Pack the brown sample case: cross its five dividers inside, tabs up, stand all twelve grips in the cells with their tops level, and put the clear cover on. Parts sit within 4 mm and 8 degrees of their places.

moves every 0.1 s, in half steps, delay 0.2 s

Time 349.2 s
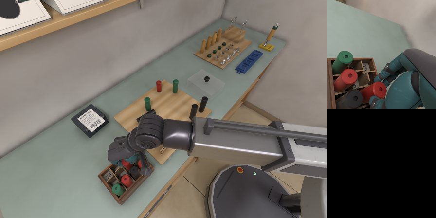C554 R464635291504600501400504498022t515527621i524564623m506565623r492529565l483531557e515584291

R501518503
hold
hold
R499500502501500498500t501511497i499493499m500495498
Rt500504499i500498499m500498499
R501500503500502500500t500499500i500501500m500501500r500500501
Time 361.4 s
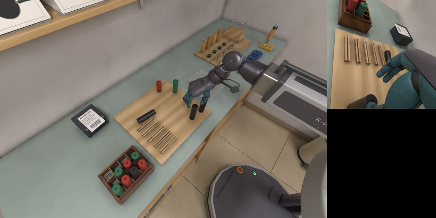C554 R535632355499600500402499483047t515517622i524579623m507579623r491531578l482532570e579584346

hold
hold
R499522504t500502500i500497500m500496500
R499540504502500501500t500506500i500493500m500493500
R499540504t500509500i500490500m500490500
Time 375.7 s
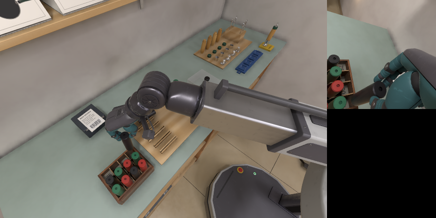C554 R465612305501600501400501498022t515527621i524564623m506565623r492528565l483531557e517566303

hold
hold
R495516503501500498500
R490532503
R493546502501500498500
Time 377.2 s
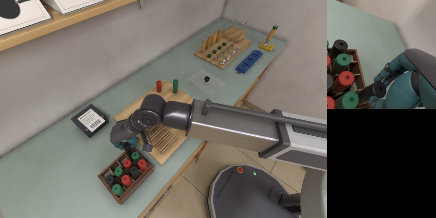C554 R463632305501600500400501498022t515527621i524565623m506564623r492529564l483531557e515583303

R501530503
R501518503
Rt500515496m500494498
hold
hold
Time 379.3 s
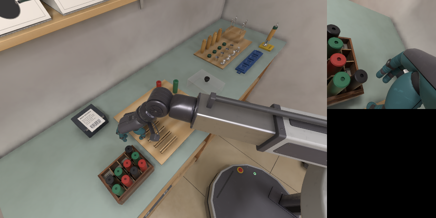C554 R471632319501600501400501500047t515516622i524578623m506578623r492530573l482531565e522583315

R555498605500502500500r500501503
R555500605500502500500l500501502
R554500603500504500500r499500502
R551500604l500501502
R553500605501504498500
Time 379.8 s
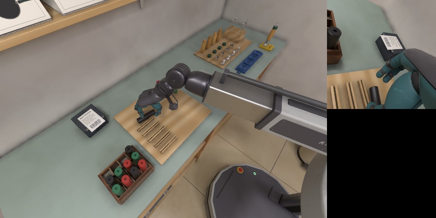C554 R484632343500600500400500502047t515516622i524578623m506579623r492532577l482531569e532582332

R555500605
R555500605500502500500
R553500605500502500500
R553502605500504500500
R554502603
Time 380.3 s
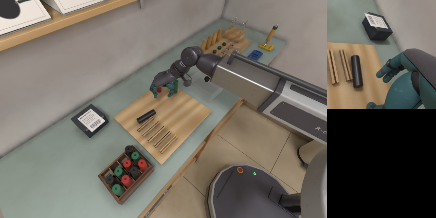C554 R500632372500600500400500505047t515516622i524578623m506579623r491531578l482532570e546583359

R554506603
R552512602500504500500
R550518595
R538526570
R521530543503502499500
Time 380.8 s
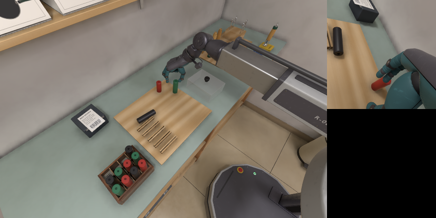C554 R512633396500600499400500508047t515516622i524578623m506579623r491531578l482532570e555584377

R508520520
R503508505
hold
hold
hold
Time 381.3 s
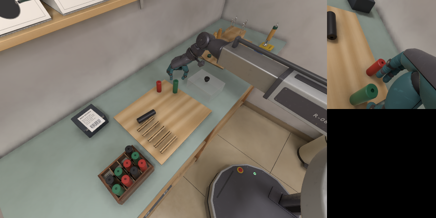C554 R517638404500600500400500508047t515516622i524578623m506579623r491531578l482532570e560588385

hold
R500520500t500503500i500496500m500496500
R500540500t500506500i500493500m500493500
R499540502499498502500t500510500i500490500m500490500
R499524502t500510500m500489500
R500512500500500500500t500510500i500493500m500495500
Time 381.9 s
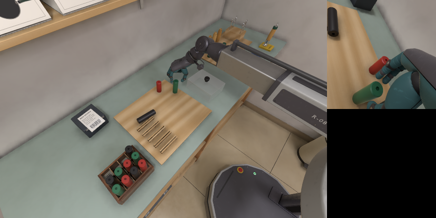C554 R517643404500600500400500508039t515520622i524573623m506574623r491531578l482532570e560591385

R500504500t500502500i500495500m500495500
Rm500498499
Rt501505498i499495499m500494498r500499498l501500499
Rt501513496i499494498m500494497r501499496l502499496
Rt502515495i499493498m499494498
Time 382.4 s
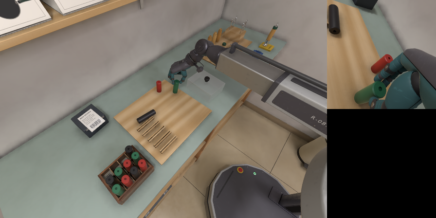C554 R516645404500600500400500508025t515525622i524566623m506566623r491531578l482532570e560594385

R499496502t501516495i499492498m499493498r500499496l502500496
R499476502m499492498r500499496l502500496
R500450500t501514496r500499496
R497422495500498500500t502514496r500499496l501499496
R492402487r500499496l500499496
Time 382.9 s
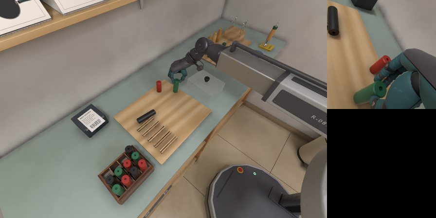C554 R516642404500600500400500508022t515528621i524565623m506565623r492530573l484531564e560593385

R484396471
R477404456498498499500r500499496l500500498
R466420438r500499496l500501498
R458436425500496500500
R453454414r500500496
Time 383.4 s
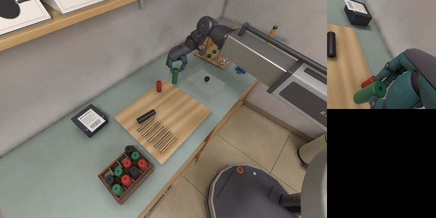C554 R511616394500600500400500506022t515527621i524565623m506564623r492528568l483530559e555570378

R449470409
R448486404497498501500
R447492402497496501500
R446498404
R446500404500498500500
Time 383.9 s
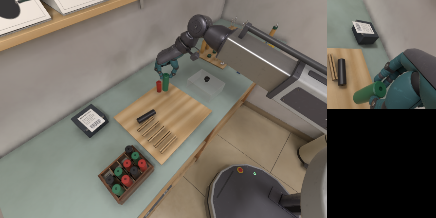C554 R499609373500600500400500504022t515527621i524565623m506564623r492528565l483531557e547564361

R448500404500498500500
R449498402
R448500404499498502500
R448500404497496501500
R448500404
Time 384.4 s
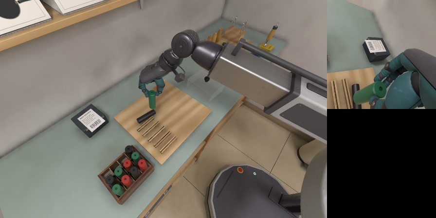C554 R484609345500600501400500502022t515527621i524565623m506564623r492528565l483531557e533563335

R446498404
R448498404499498502500
R448500404499496502500
R449500402
R448500404500498500500
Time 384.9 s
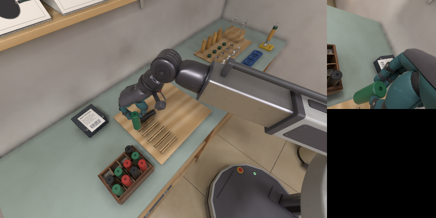C554 R471609321500600500400500500022t515527621i524565623m506564623r492528565l483531557e523563319

R450504409500498500500
R457512422
R476526454499498502500
R491536484
R500530500
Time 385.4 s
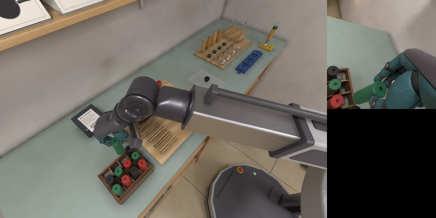C554 R458612298500600501400500498022t515527621i524565623m506564623r492528565l483531557e510566297

hold
hold
R501498504
hold
hold
R497514503501500496500
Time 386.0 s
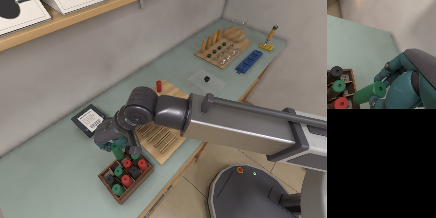C554 R458616298500600501400500498022t515527621i524565623m506564623r492528565l483531557e510569297

R494532504504500495500
R494546504504500495500
R499550504
R501544503
R501538503
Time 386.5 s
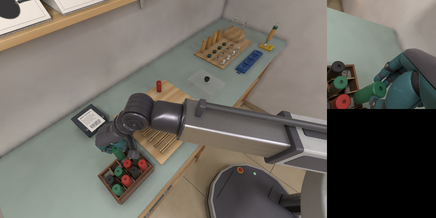C554 R457624298503600503400503498022t515527621i524565623m506564623r492528565l483531557e508576297

R499534502
R501534503
R501536503
R501538503
R499538502
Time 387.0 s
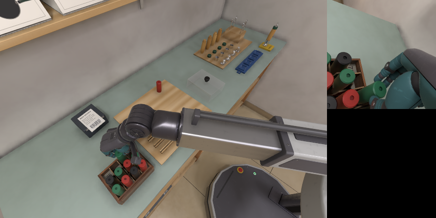C554 R457634298503600503400503498022t515527621i524565623m506564623r492528565l483531557e508584297

R499530502t501514496i498491498m501492497r500501497l501500500
R501518503
hold
hold
hold
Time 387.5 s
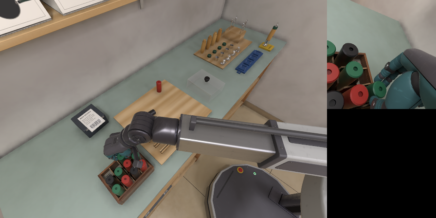C554 R457641298503600503400503498022t515527621i524565623m507564623r492529564l483531556e508590297

Rt501511497i499494499m499495498r500500499
R499500502500502500500t500504499i500498499m500498499
Rt500499500i500501500m500501500r499500500l500500501
Rr499500500l499500500
Rt500499500i500501500m500501500r500500499l501500500
Rt500499500i500501500m500501500r500500499l501500500
Rt500498500i500502500m500502500l501500500
hold
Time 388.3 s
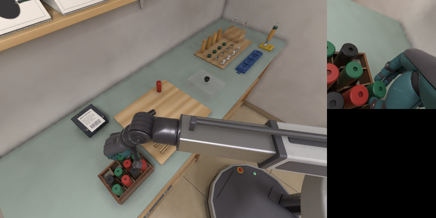C554 R457641298503600503400503499028t515524622i524568623m507567623r492529564l483531556e508590296

R501496503
R501476504t500496500i500505500m500506500r500500503l500499505
R505458510497504501500t500493500i500508500m500509500r499501510l500500508
R514458539489514501500t500494500l500500509
R527468568482526502500t500497500m499505500r499501506l499502509
R532482585478530503500r500501503
R536492588478532503500r500501503l500502505
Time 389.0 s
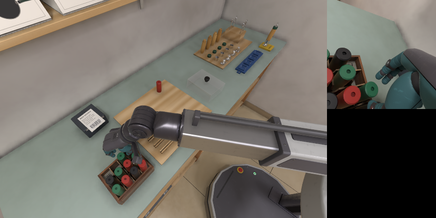C554 R458634301502600500400502503042t515519622i524575623m507575623r492529572l483530563e510584299

R537496591480532504500l500501502
R537498591481532506500r500501502l500501502
R537498591480530508500l500500502
R537500589480530508500
R537504589480532508500
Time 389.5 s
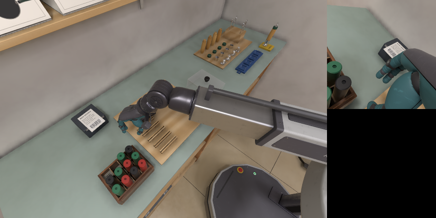C554 R467632323495598481405502531044t515518622i524576623m506577623r491531577l482532569e521584319

R537508589482532511500
R537512589483532513500
R538518587483532513500
R538530582485532514500
R534542575487532514500
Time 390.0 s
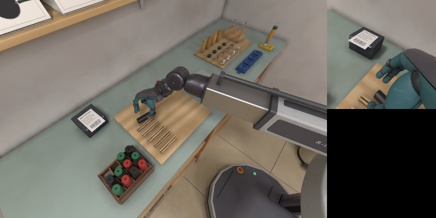C554 R476633345479592467417501556044t515518622i524576623m506577623r492531578l482532570e534588336

R528558560487532514500
R523568546487530514500
R513562525492522512500
R507550511496512507500
R501528503499506502500
